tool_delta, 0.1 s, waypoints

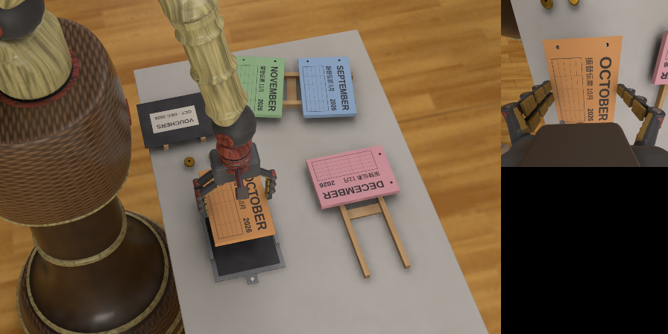R -43 1368 815, -1 100 1, 97 1 22, 127. Base. Camera 1455, -1 83 55, 100 1 0

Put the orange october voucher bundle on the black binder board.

R485500508500500501489
